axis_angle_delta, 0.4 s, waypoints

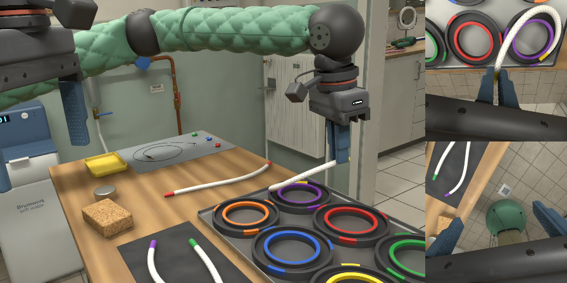R 641 -13 246, 0 0 -100, 0 -100 0, 110. L 945 333 117, 7 4 -100, -49 87 0, 8. Camera 906 -297 363, -27 91 -32, 96 26 -8

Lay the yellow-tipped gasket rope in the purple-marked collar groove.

right position: 0.0 0.0 0.0; rotation: 0.89 -0.46 -0.04 0.1
left position: -0.1 3.3 -1.9; rotation: 0.15 -0.14 0.98 28.2; gripper: 0.6
